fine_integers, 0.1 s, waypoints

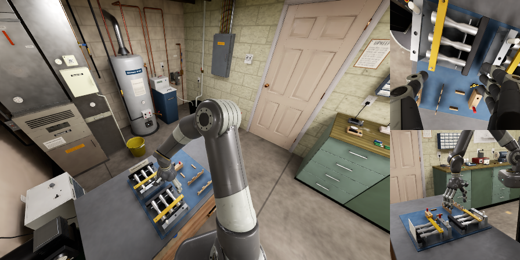R 491 175 155, 0 0 -100, 74 67 0, 121, tips 0 -76 176, 30 69 178, 0 69 178, -30 69 178. Base. Camera 24 135 924, 77 -20 -61, -26 -97 0
49120,17459,15500,-12764,-28689,12,12098,0,-7553,17642,3034,6866,17816,0,6875,17808,-3034,6894,17803,0,0,0

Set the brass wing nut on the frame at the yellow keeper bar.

55151,16653,14630,-11075,-29394,44,7799,0,-5688,17600,3034,4190,17813,0,4192,17806,-3034,4210,17800,-1,0,0
